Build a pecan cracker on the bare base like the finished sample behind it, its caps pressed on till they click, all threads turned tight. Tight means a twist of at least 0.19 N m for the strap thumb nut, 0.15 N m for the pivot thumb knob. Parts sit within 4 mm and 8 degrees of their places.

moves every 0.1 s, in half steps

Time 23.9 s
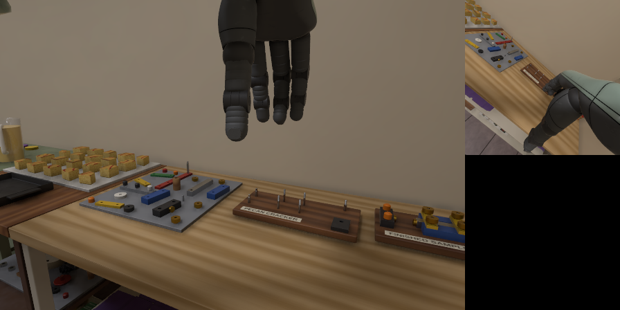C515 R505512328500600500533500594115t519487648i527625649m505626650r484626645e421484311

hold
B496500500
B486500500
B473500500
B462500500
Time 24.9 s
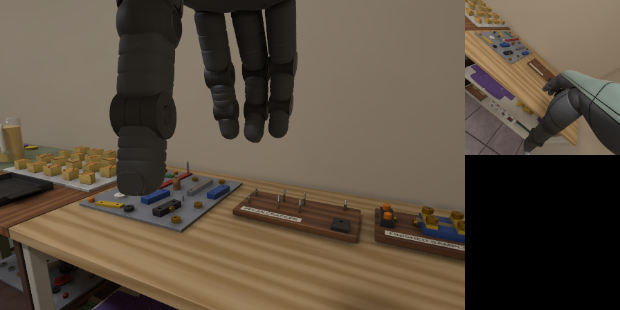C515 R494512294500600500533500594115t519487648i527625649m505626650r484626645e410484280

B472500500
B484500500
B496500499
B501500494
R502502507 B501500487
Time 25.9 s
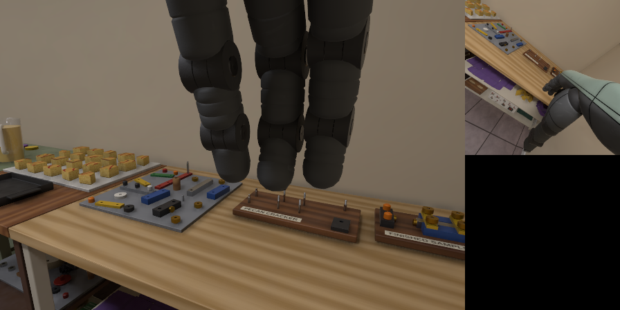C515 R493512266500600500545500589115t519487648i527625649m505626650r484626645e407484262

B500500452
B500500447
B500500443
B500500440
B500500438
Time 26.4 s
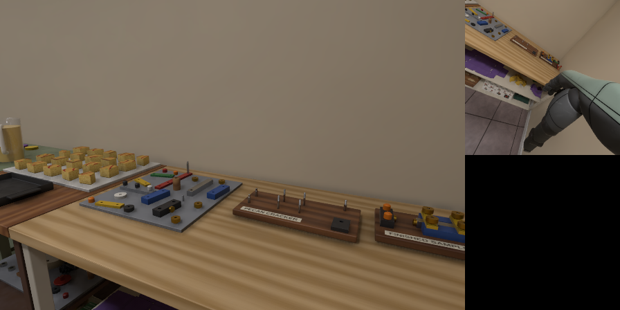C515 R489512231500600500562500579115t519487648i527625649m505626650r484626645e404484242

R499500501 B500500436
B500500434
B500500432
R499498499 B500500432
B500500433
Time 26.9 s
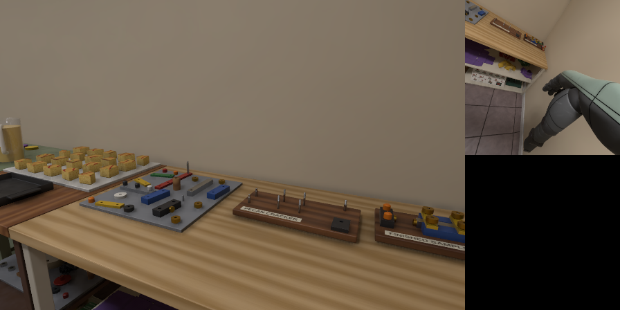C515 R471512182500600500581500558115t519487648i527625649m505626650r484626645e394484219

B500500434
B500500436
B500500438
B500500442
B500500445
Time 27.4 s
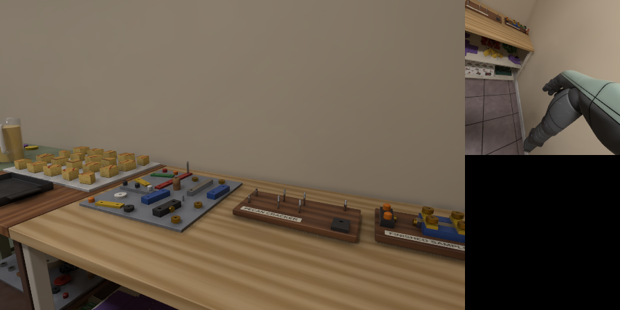C515 R446512147500600500593500538115t519487648i527625649m505626650r484626645e379484201

B500500449
B500500454
R501500501 B500500459
B500500464
B500500470
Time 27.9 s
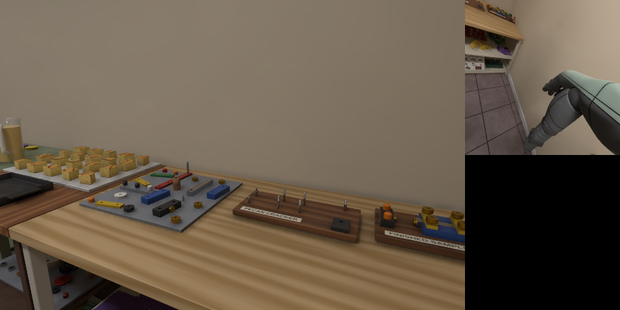C515 R425512127500600500598500522115t519487648i527625649m505626650r484626645e367484190

R500500503 B500500476
B500500483
R503500503 B500500490
hold
B506500499
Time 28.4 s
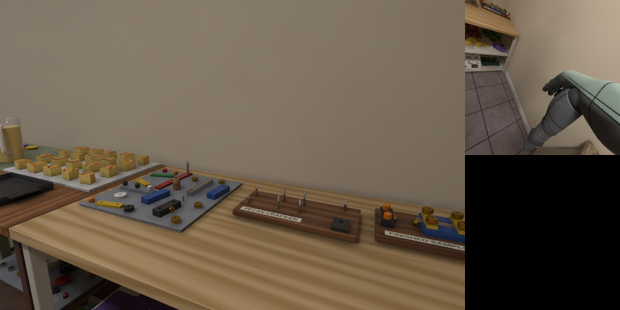C515 R419512122500600500598500518115t519487648i527625649m505626650r484626645e362484187

B516500500
B527500500
B536500500
B544500500
B550500500
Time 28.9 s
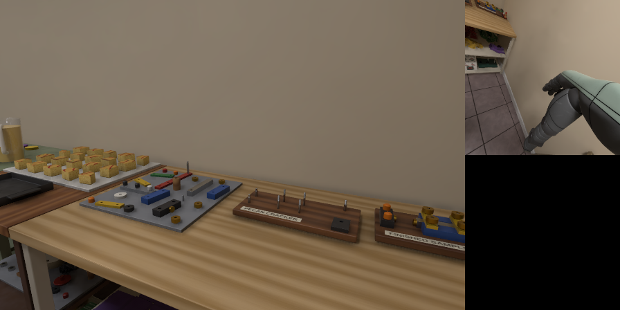C515 R437512125500600500598500517115t519487648i527625649m505626650r484626645e378484190

B555500500
B557500500
B556500500
B553500500
R499498501 B548500500
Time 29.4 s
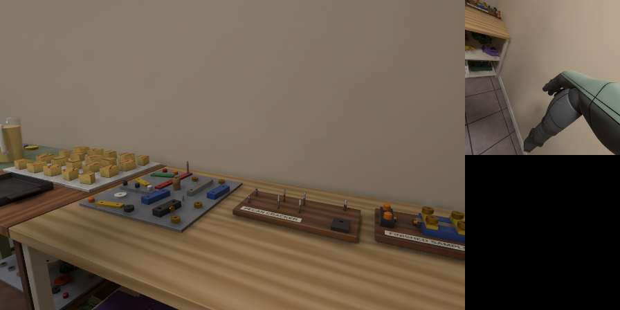C515 R468512131500600500598500517115t519487648i527625649m505626650r484626645e408484195

B542500500
B533500500
B523500500
B512500500
B504500502
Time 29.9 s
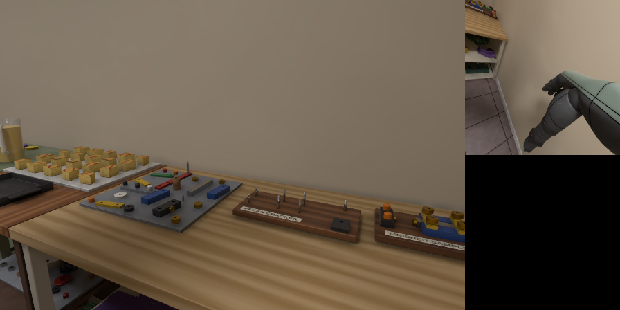C515 R481512133499600500598501517115t519487648i527625649m505626650r484626645e424484198

B501500507
B503500514
B506500522
B509500529
R507502504 B511500536
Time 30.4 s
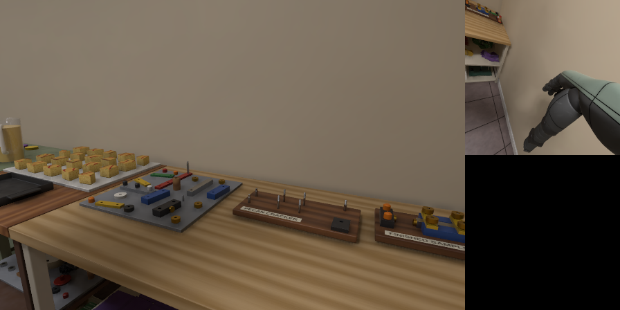C515 R495512142500600500597500525115t519487648i527625649m505626650r484626645e431484202

B513500542
R499498501 B514500547
B515501552
B516501557
R503500503 B518501559
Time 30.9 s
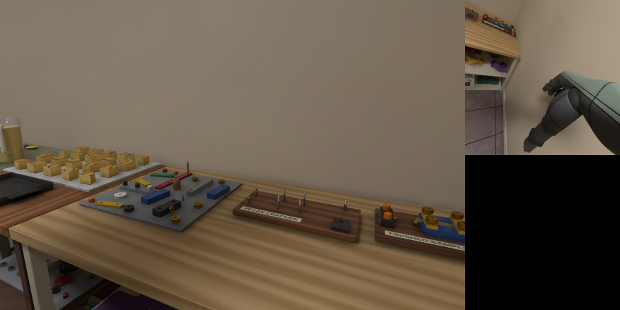C515 R527512171500600500590500543115t519487648i527625649m505626650r484626645e452484217

B519501562
B520501565
R500498503 B520501567
B520501567
B520501567
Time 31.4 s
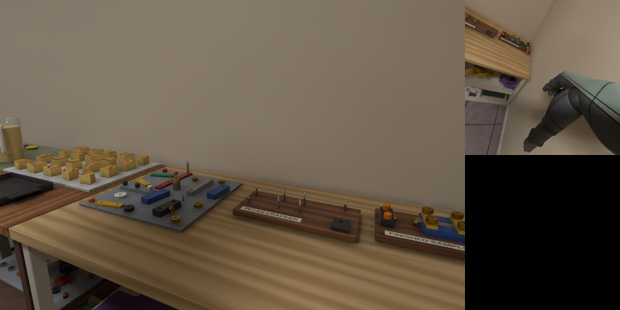C515 R557512212500600500578500563115t519487648i527625649m505626650r484626645e476484242

B519501566
B519501564
B518501560
B517501557
R499500499 B516501553
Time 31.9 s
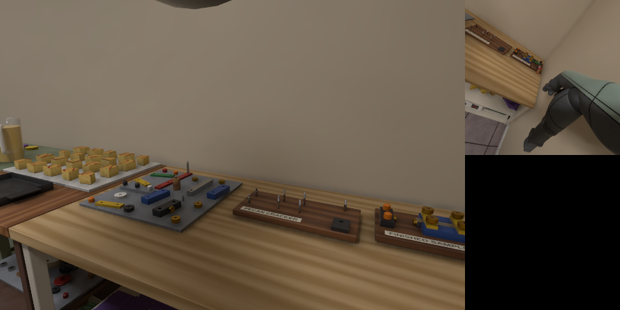C515 R579512265500600500559500581115t519487648i527625649m505626650r484626645e492484270

B515501548
B513501542
B511501536
R497498497 B509501530
B507501523
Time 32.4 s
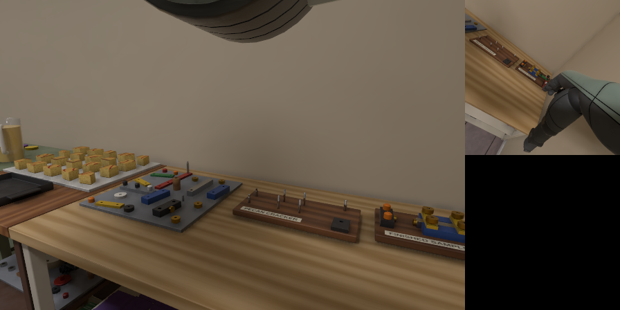C515 R585512297500600500547500588115t519487648i527625649m505626650r484626645e498484291

B504500516
R498500496 B502500508
R500500494
hold
hold
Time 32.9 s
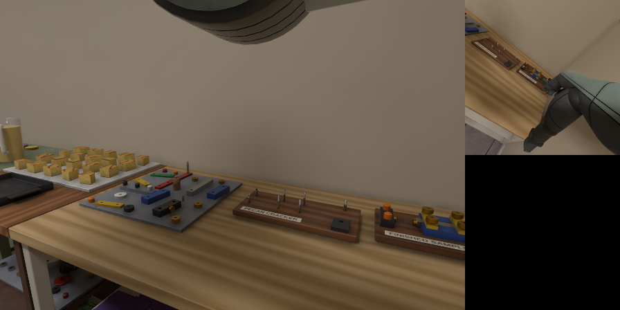C515 R585512301500600500545500589115t519487648i527625649m505626650r484626645e499484295

hold
hold
R500502500
R500510500e500510500
R499522499e500524500
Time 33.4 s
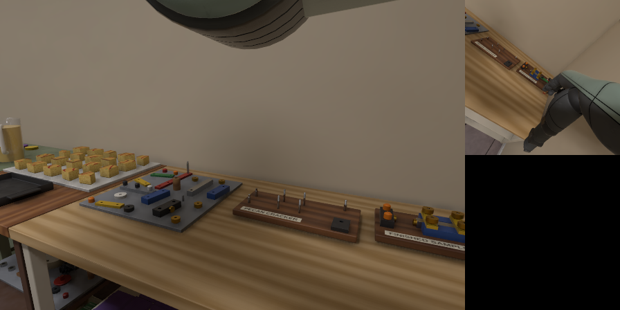C515 R585514301500600500545500589115t519487648i527625649m505626650r484626645e499485295

R499534501e500536500
R500544500e499542501
R500552500e499544501
R500546500e499542501
R500538500e500540500
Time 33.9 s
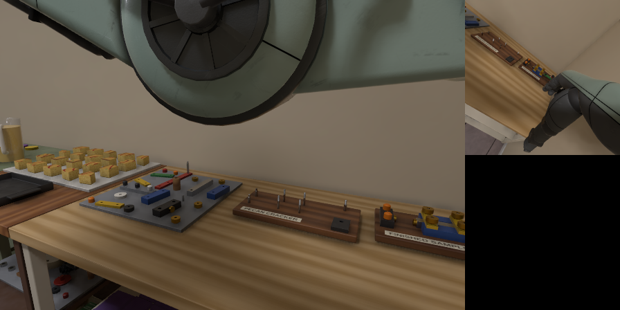C515 R585525301500600500545500589115t519487648i527625649m505626650r484626645e499496295

R500538500e500540500
R499540501e500540500
R499536501e500538500
R500536500e500538500
R500538500e500538500
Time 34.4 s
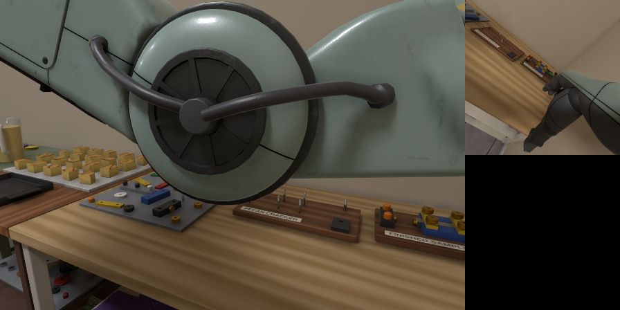C515 R586536301500600500545500589115t519487648i527625649m505626650r484626645e499507295

R500538500e500538500
R500538500e500540500
R500540500e500542500
R500540500e500542500
R500536500e500540500
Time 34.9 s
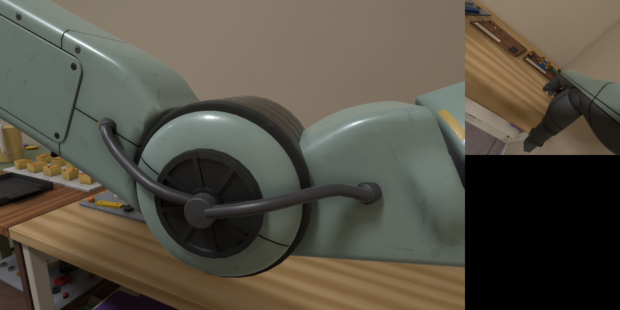C515 R586548301500600500545500589115t519487648i527625649m505626650r484626645e499518295

R499528501e503536500
R499516501e501524499
hold
R499500499
hold
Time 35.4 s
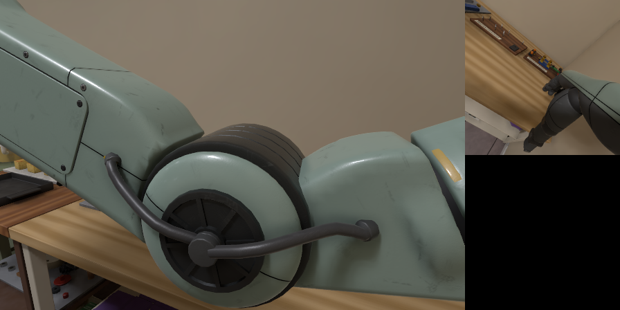C515 R585551301500600500545500589115t519487648i527625649m505626650r484626645e499523295

hold
hold
hold
Ri498500500m500485500r500494501
Ri495500500m500453488r500468498
Ri494500499m502434460r501431472
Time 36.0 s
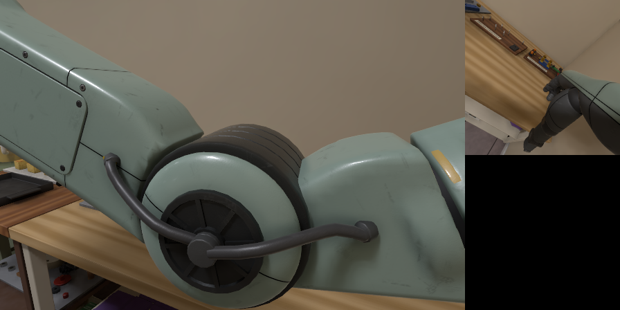C515 R585551301500600500545500589101t519487648i524625649m505589643r483601645e499523294

Ri495500499m503449444r503434442
Rm503478457r505465444
Rr502492469
Rm500499494r500498490
Rr500500494
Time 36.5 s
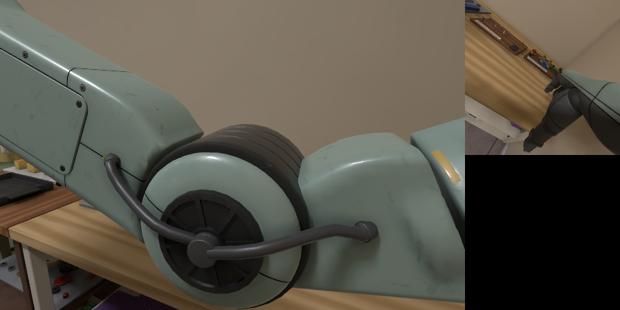C515 R585551301500600500545500589083t520487647i520625648m508552590r487547583e499523294

hold
hold
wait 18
R500502500
Re499496501
Re496490502
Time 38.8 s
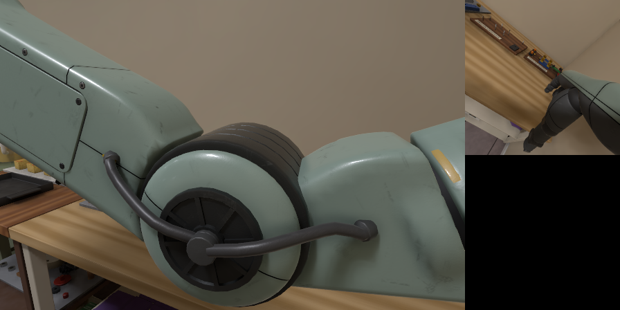C515 R586551301500600500545500589083t519487647i520625648m508552590r487549580e499523295

Re496486502
R499498501e496486502
hold
hold
R500502500
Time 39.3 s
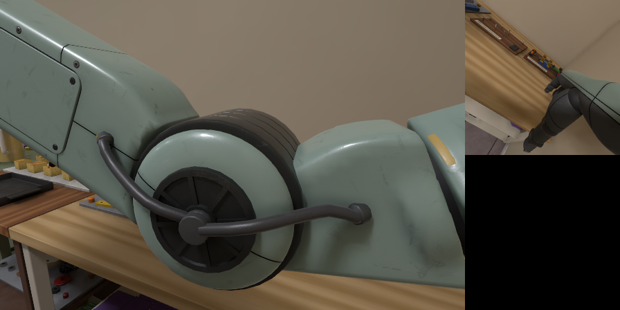C515 R585551301500600500545500589083t520487647i520625648m508552590r487549580e498521295

hold
hold
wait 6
R499500507500502500500t500501500i500496501
R499500521500504500500t500504501i500489502
R500500550500508500500t500507501i500487502
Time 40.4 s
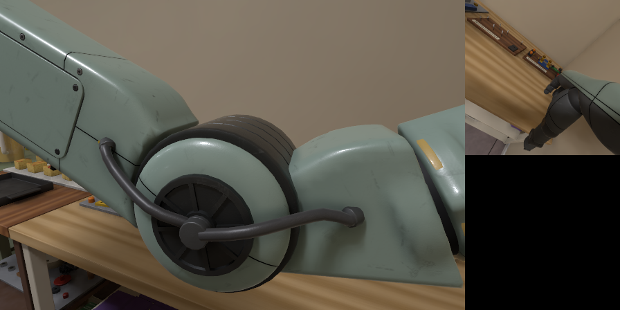C515 R586551304500600500547500588076t520490648i520617650m508552589r487549580e498522296

R501498578500512500500t500509501i500487501
R498500599500516500500t500510500i500489500
R495500608500520500500t500510500i500490500
R492500608500520500500t500510500i500490500
R491498609500520500500t500511500i500490500
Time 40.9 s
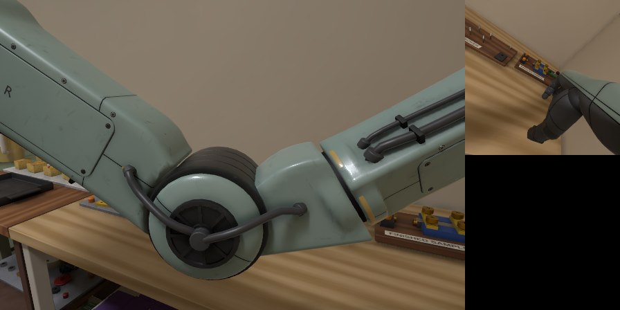C515 R585551332500600500561500579051t520506649i520598650m508552589r487549580e495531311

R488500609500520500500t500511500i500489500
R484500608500520500500t500511500i500489500
R480500607501520499500t500511500i500495500
R477500607501520499500t500510500i500496500
R475500606500520500500t500499500
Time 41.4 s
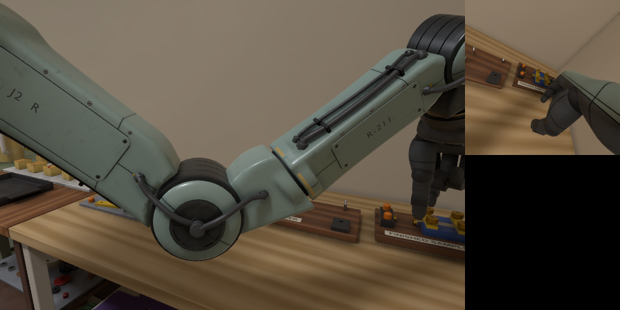C515 R580551362500600500576500565028t520522649i520587650m508552589r487549580e489539328

R471500604500522500500t500505499i500489498m500500499r500500499
R470500603500522500500t500501500i499499500m500501500r500499500
R467500600500520500500t500505500m500500501
R461500598500520500500t500503500i500499500m500500501
R458500595500522500500t501512498i502488497m500500497r500501497
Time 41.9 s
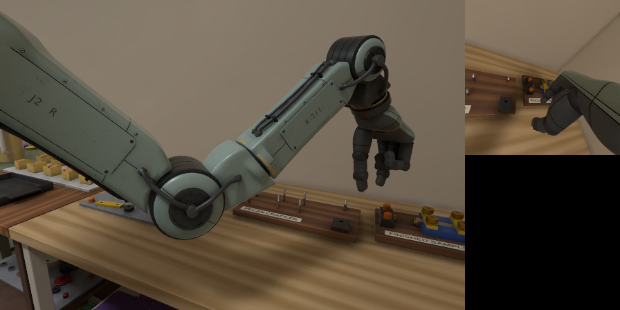C515 R571551390499600500588501548022t520526648i520582650m508552589r487548580e482542345

R455498592500522500500t500502500i500501500m500501500r500501500
R452500589500520500500m500500501
R451500588500520500500r500500502
R446500587500522500500
R444500584500522500500
